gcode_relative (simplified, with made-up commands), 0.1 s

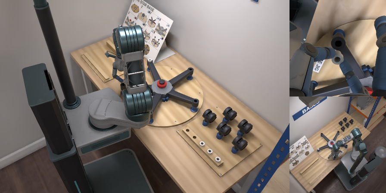R 246 213 124, 1 -1 -100, 99 -13 1, 18, tips 0 -19 157, 97 0 156, 0 19 157, -98 0 155. Base. Camera -83 -820 1130, 27 63 -73, 91 -41 -1

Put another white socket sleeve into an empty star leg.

G91 G1 X-1.6 Y3.8 Z-2.1 A0.0 B0.0 C0.0 S3.8
